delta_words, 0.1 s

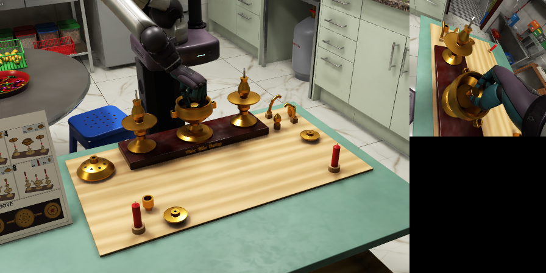R -48 660 1339, 0 100 0, 97 0 -26, 13, tips 15 26 125, 16 62 126, 7 45 62, -10 43 56, -22 42 51. Base. Camera 809, -1 50 86, 100 3 0

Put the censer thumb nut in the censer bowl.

R up 2 close 13t502522494i504478492m500500501r500500500l500500500 B500500500
